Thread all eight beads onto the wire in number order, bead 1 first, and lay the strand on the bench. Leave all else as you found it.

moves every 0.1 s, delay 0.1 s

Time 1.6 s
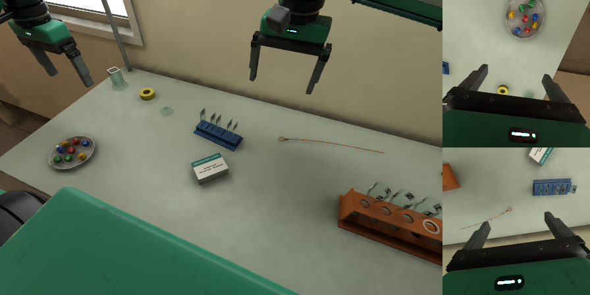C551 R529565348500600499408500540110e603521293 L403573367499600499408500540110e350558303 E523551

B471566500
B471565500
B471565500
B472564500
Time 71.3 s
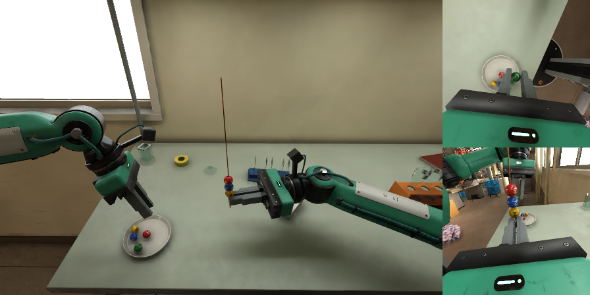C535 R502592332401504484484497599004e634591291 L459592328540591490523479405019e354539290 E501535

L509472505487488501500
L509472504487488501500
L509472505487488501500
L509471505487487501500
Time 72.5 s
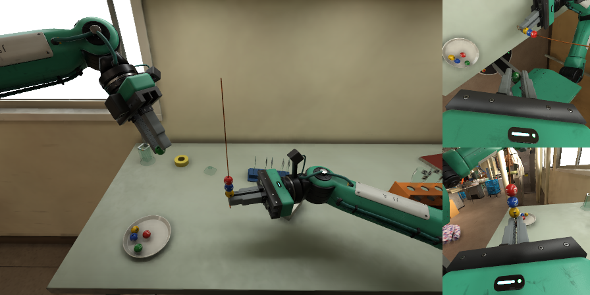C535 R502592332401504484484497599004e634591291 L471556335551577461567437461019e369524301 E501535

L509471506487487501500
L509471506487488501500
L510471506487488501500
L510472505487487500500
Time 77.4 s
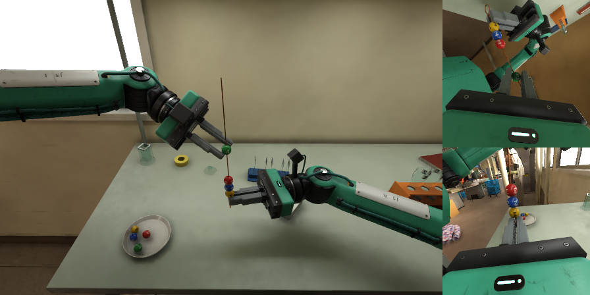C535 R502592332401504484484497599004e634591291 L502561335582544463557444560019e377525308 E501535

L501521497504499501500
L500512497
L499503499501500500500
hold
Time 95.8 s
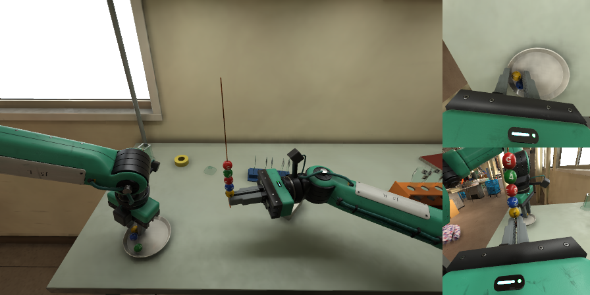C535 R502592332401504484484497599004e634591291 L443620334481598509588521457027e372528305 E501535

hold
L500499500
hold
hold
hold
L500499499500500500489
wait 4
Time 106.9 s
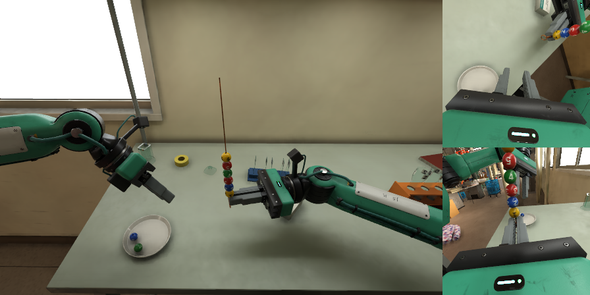C535 R502592332401504484484497599004e634591291 L468589332559581498561455435027e353540289 E501535

L486512495491494516500
L486512494491494516500
L486512494491494515500
L487512494491494515500
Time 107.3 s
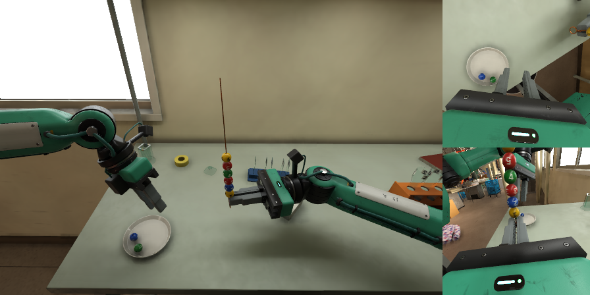C535 R502592332401504484484497599004e634591291 L461596330536593489578463449027e359533294 E501535

L487511494491493515500
L487511494491493516500e516488513
L486511494491494516500e517487513
L487512494491494515500
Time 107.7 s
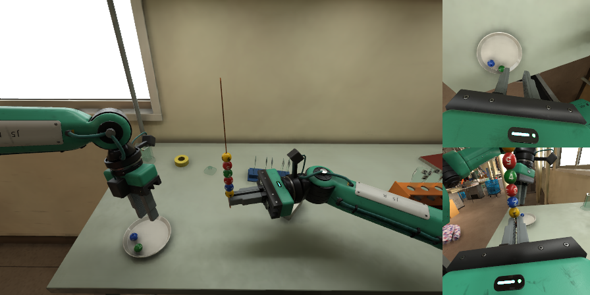C535 R502592332401504484484497599004e634591291 L456601328518596480588475460027e363530298 E501535

L488513493491494515500
L489516492491494515500
L491518492492495514500
L494517493493496512500
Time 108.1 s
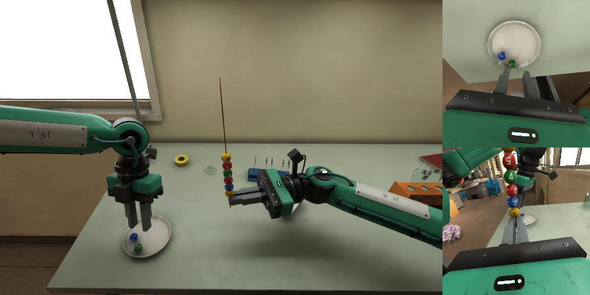C535 R502592332401504484484497599004e634591291 L451609325497594466596493472027e372527305 E501535

L496514495495496509500
L498509496497498505500
hold
hold
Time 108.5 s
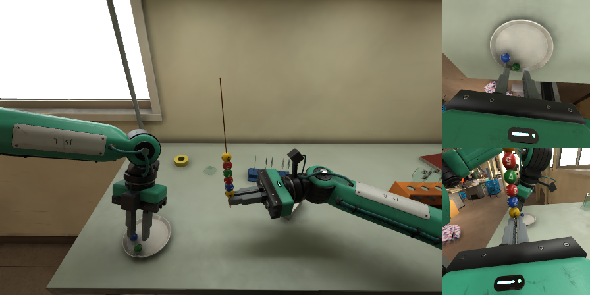C535 R502592332401504484484497599004e634591291 L450613324490591460597500475027e376528309 E501535

hold
L498508496
L497515493
L497516492
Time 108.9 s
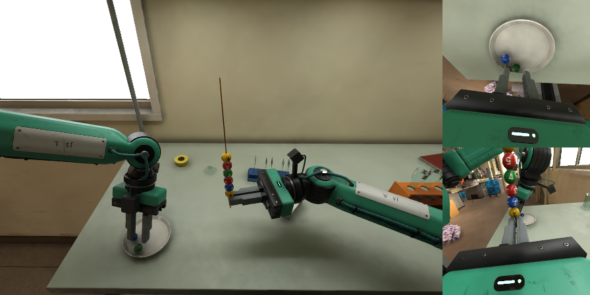C535 R502592332401504484484497599004e634591291 L449616323490591461597500475027e376529309 E501535

L499513493
L499507495
L500502498
hold
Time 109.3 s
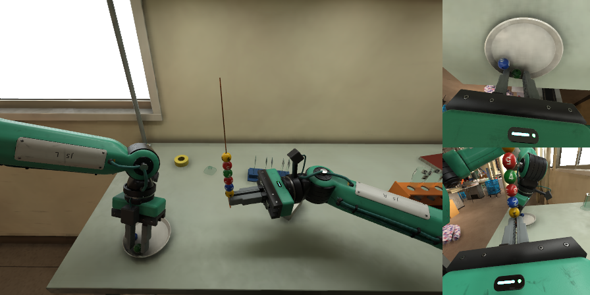C535 R502592332401504484484497599004e634591291 L448621321490591460597500475027e375531309 E501535

hold
L500499499500500500488
hold
hold
hold
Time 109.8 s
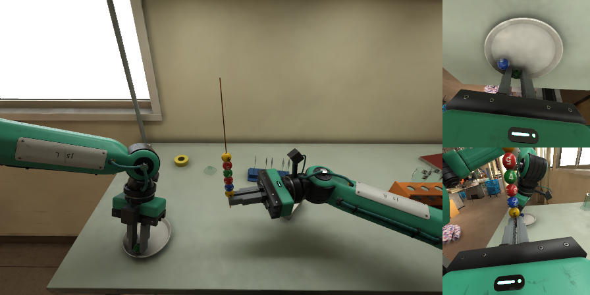C535 R502592332401504484484497599004e634591291 L449621321490591460597500475019e375531310 E501535

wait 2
L500498500
L500494501e503495500
L501489502
L502482504501500499500
L503476506502501498500
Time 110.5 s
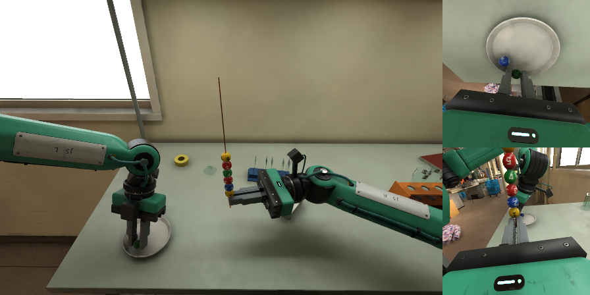C535 R502591332401504484484497599004e634591291 L449617322490591461597500475019e376529309 E501535

L505472506503503496500
L507472507504505493500
L509472507505507490500
L511472506506508487500
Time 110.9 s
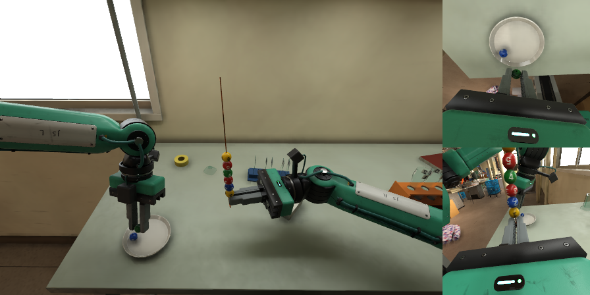C535 R502591332401504484484497599004e634591291 L451605325496594466595493470019e374526306 E501535

L512471506507509486500e489496488
L513470507508509486500
L514469508508510486500
L513469508508510486500
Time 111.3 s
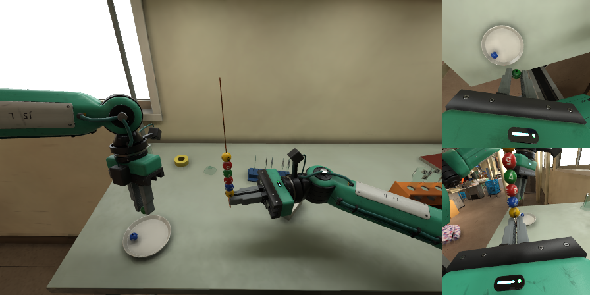C535 R502592332401504484484497599004e634591291 L457592328512596476587479455019e369524301 E501535

L513469507508509485500
L513469507508509485500
L513469507508509486500
L513469506508509486500e495502495
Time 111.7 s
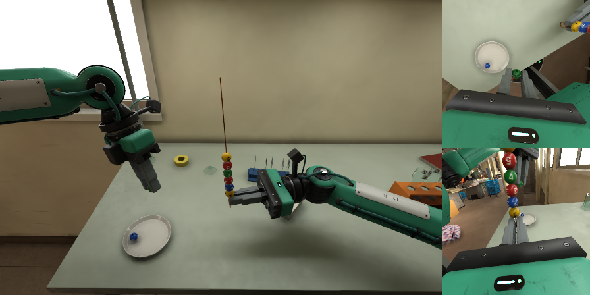C535 R502592332401504484484497599004e634591291 L464577332532594486571467438019e364526296 E501535

L514468506508510485500e496502496
L514467506507510485500e496504498
L513467507507509486500
L513468506508509486500
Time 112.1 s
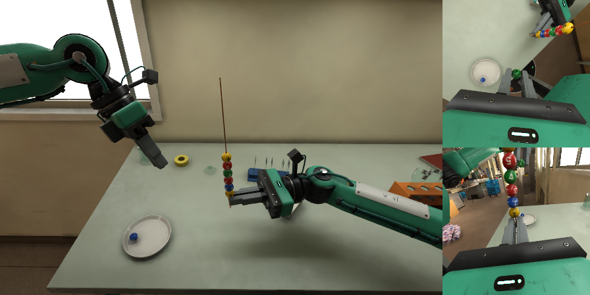C535 R502592332401504484484497599004e634591291 L469565335548587490555461426019e362526294 E501535

L513467506508510485500
L513467505508510485500
L513467506508509485500
L514466505508509486500e503503505
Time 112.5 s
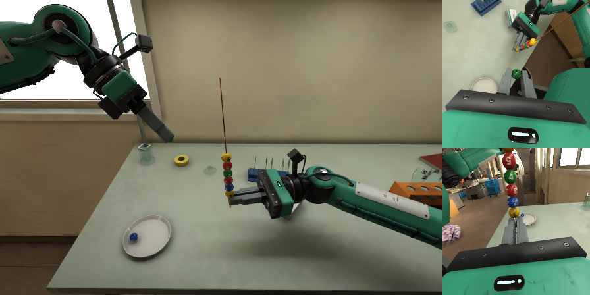C535 R502592332401504484484497599004e634591291 L475548338566574492533461414019e361530295 E501535

L514466505508510486500
L514466505508510485500
L513468505508509485500
L513469504508509485500
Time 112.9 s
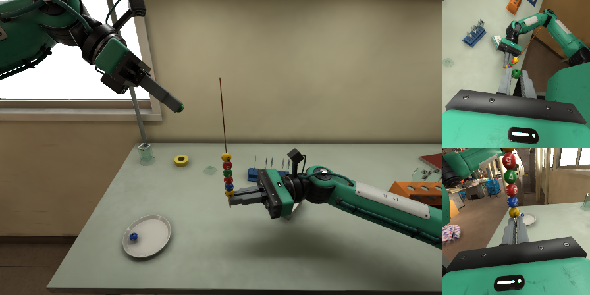C535 R502592332401504484484497599004e634591291 L481534341579560489512468406019e363532299 E501535

L516471503508510486500
L519473502508510486500
L522478502508510485500
L525484501507509486500e515512518
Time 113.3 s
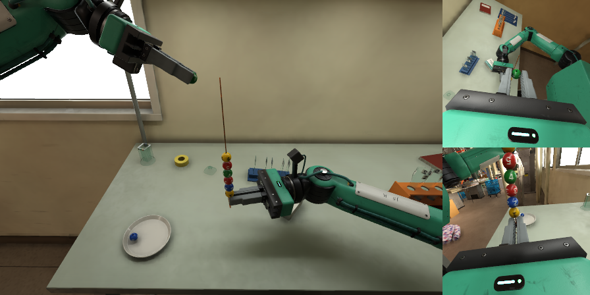C535 R502592332401504484484497599004e634591291 L489522343588543483491479403019e368536305 E501535

L525490499507508487500e515512517
L523494498506507489500e515512516
L517497498504505492500
L511499498502503495500
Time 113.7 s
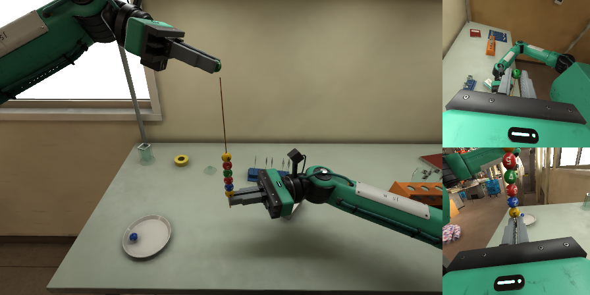C535 R502592332401504484484497599004e634591291 L498519343592531477479489403019e373540311 E501535

L505499498
hold
hold
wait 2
L497500498501500502500
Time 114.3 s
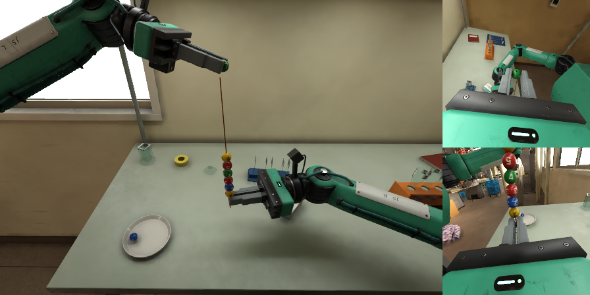C535 R502591332401504484484497599004e634591291 L500519342593529476477491403019e375541313 E501535

L495501498502501503500
L495500498502501502500
L497500498501500502500
L499502498
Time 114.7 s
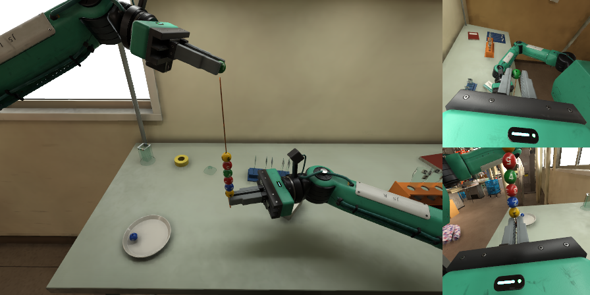C535 R502591332401504484484497599004e634591291 L498520342592532475477492403019e375541312 E501535

L500503498
L500503498
L500503498
L500503498
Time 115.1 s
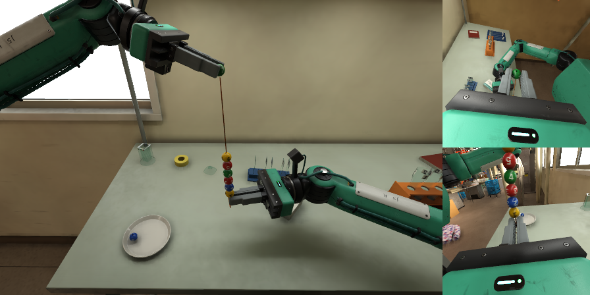C535 R502592332401504484484497599004e634591291 L498521342591533476477492403019e374541312 E501535

L500503498
L500502498
hold
hold
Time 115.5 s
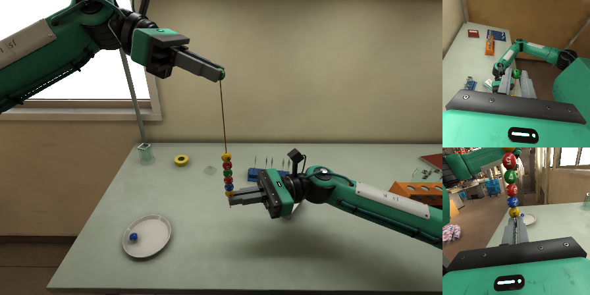C535 R502592332401504484484497599004e634591291 L498523342591533476477492403019e374542312 E501535

L500508497500500499500
L501518495
L502528493500500498500
L504534491
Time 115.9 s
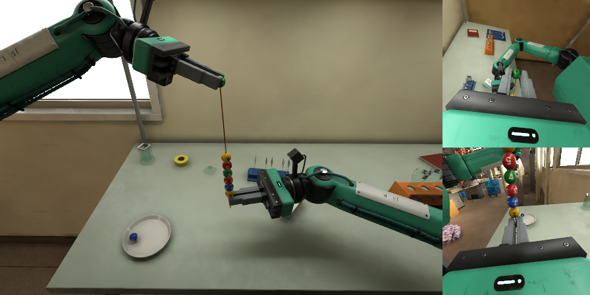C535 R502592332401504484484497599004e634591291 L498528341592532476477492403019e372546311 E501535

L504537491500500499500e493518497
L504537491501500499500
L504534492502500500500
L503529493502500501500
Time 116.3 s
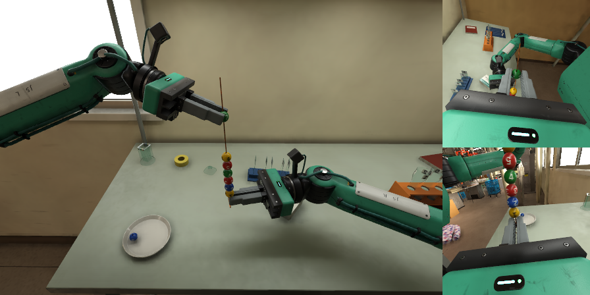C535 R502591332401504484484497599004e634591291 L500543337592530476477493403019e370552310 E501535

L502524494502500501500
L502519495502500501500
L501510497
L500502499501500500500
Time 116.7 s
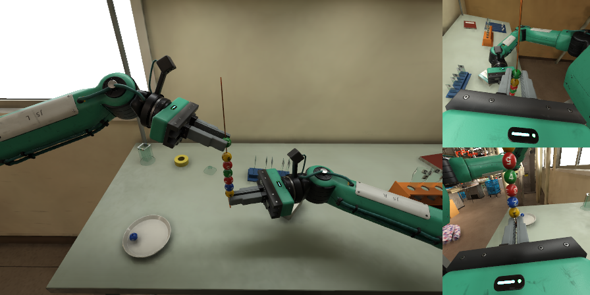C535 R502591332401504484484497599004e634591291 L501555335592532477477496403019e368557309 E501535

hold
hold
L500499498500500500510
L500499498500500500509
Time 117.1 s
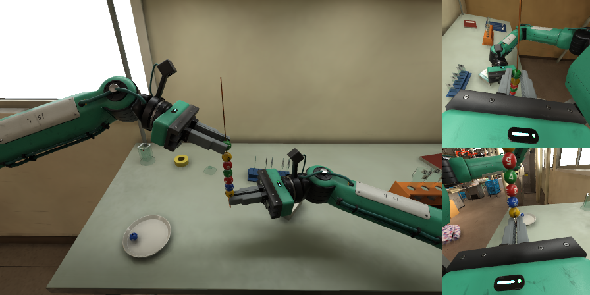C535 R502591332401504484484497599004e634591291 L501555335592532478477497403029e368557309 E501535

hold
hold
L499499500
L492498501499499502500
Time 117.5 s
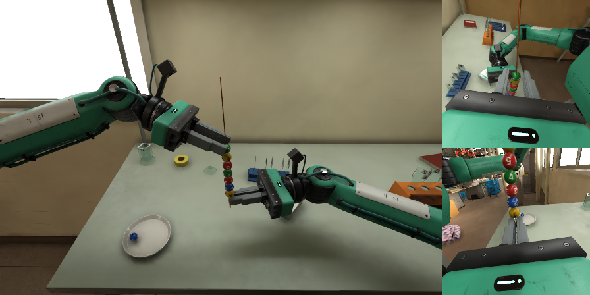C535 R502591332401504484484497599004e634591291 L501555335592532478477497403028e368557309 E501535

L485496502498498505500
L477497503497496509500
L473501504496494512500e488480486
L474508503496493514500e489479486
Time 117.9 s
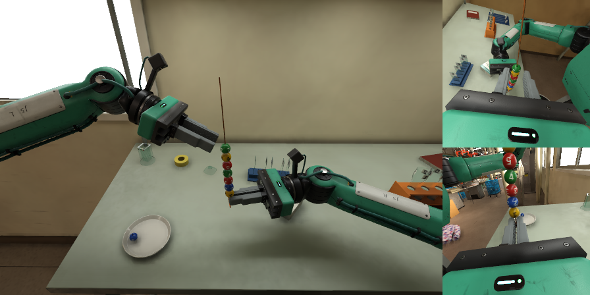C535 R502591332401504484484497599004e634591291 L494554337589540480482491402028e365554306 E501535

L478514502495493516500
L482518500494493517500
L485519499494493517500
L485520498495494517500
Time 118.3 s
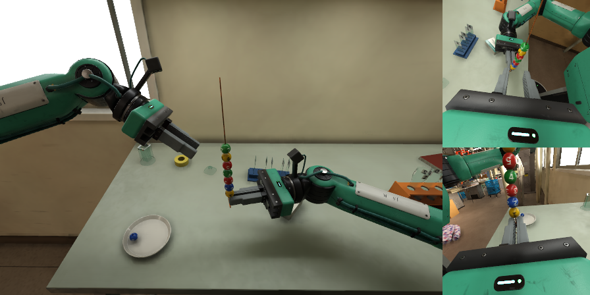C535 R502592332401504484484497599004e634591291 L485561338579559485496480402028e361546301 E501535

L485520498495494516500
L485520498495493516500
L484519498495493517500
L484519498495493517500e506484501
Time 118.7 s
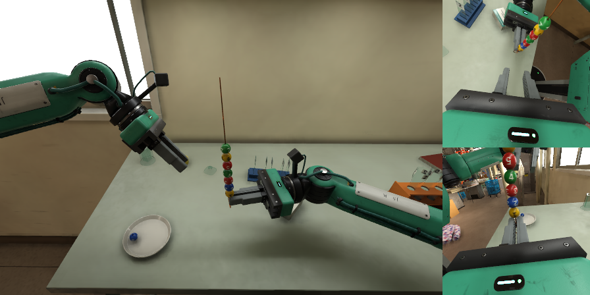C535 R502592332401504484484497599004e634591291 L478570338564576487512474404028e362540300 E501535

L484519498495493516500
L484519497495493516500
L484519497495493517500
L484518497495493517500
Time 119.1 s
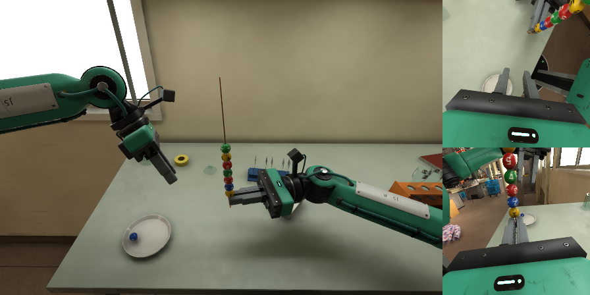C535 R502591332401504484484497599004e634590291 L471579337545588486529471409028e364534300 E501535

L484517497494493516500
L484518497494493516500
L484518497495493517500e513489508
L484517497495493517500e514489509
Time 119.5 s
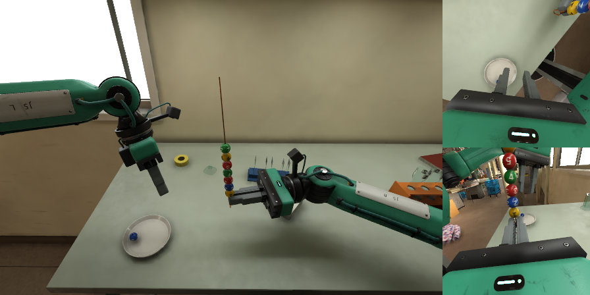C535 R502591332401504484484497599004e634590291 L464588336524595482545472415028e368531302 E501535

L484517496495494516500e514493510
L484517497495494516500e514495510
L483516497495493516500e516496511
L484516496495493516500e516496511
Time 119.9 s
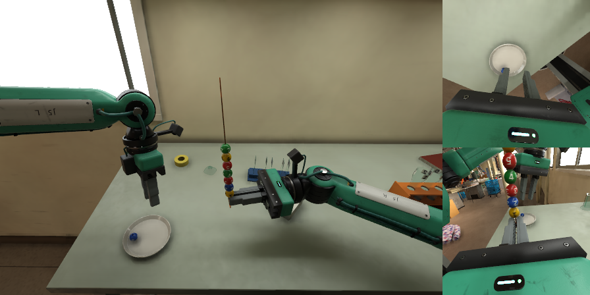C535 R502592332401504484484497599004e634590291 L457596335503597476560479423028e373527306 E501535

L484516496495493516500
L485517496494493516500
L486519495494493516500
L487521494495494516500
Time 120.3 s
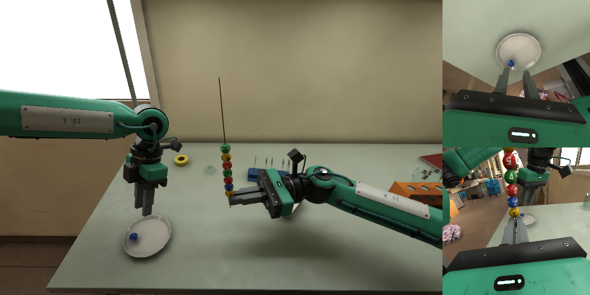C535 R502591332401504484484497599004e634591291 L450605334480592465573490433028e381526312 E501535

L488521493496495514500
L492517494497496511500
L495513495498497507500
L498507497499498504500
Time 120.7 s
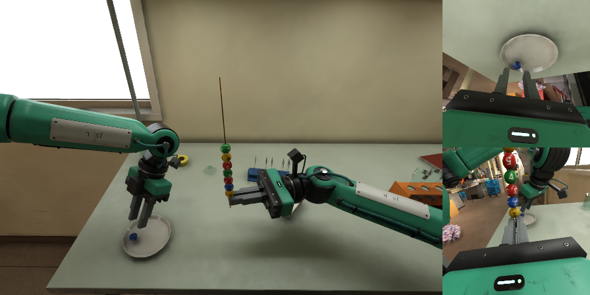C535 R502591332401504484484497599004e634591291 L446612332468586459578499437028e386528315 E501535

hold
hold
L497506495
L495514491
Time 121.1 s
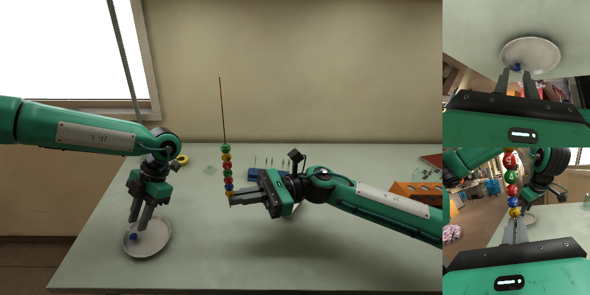C535 R502591332401504484484497599004e634590291 L445615331467585458579501439028e387529317 E501535

L494515490
L495512492e499504501
L497507495
hold
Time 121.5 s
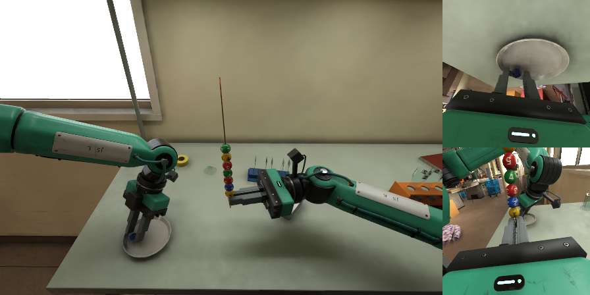C535 R502592332401504484484497599004e634591291 L444620328467585458579500438028e385531316 E501535

L500499499
hold
L500499499500500500488
hold
hold
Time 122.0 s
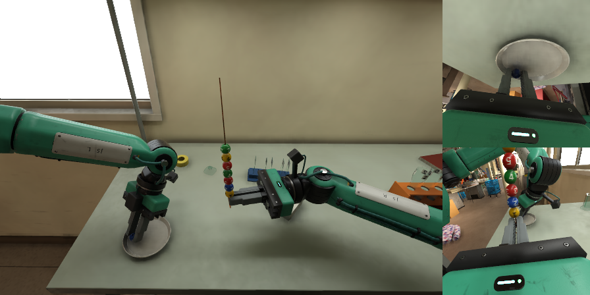C535 R502592332401504484484497599004e634591291 L444621328467585458579500438019e385531316 E501535

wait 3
L500499500
L501495501
L502489502
L505481504500499500500
L507474505500497500500
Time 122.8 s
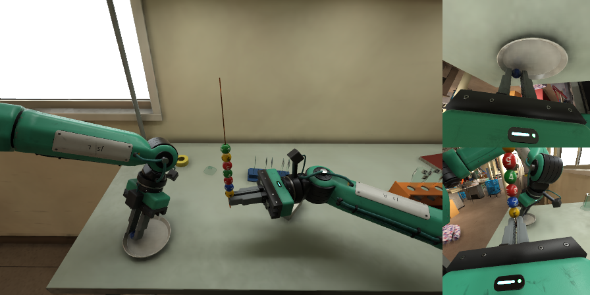C535 R502592332401504484484497599004e634591291 L444618329467585458579501438019e386530316 E501535

L510468506499494500500
L512464506498490500500
L513462505497487501500e508485498
L515461505497485501500
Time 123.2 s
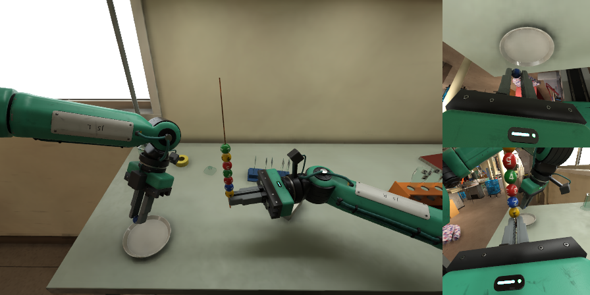C535 R502592332401504484484497599004e634591291 L449603332472584453586499448019e388523315 E501535

L516460505497484501500
L516459505497483502500
L516459505497482502500
L517459505497483501500
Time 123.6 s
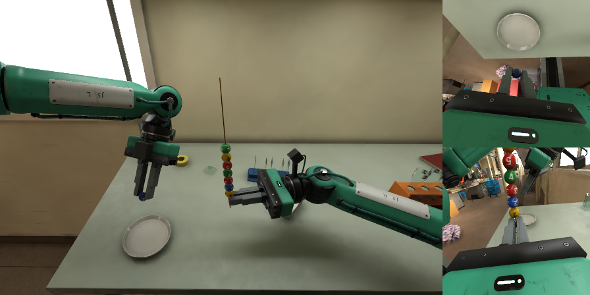C535 R502592332401504484484497599004e634591291 L455588334482581444595499468019e390519314 E501535

L517458505497483501500e511484497
L517458505497483501500e511483496
L517459505497482501500
L517459506497483501500
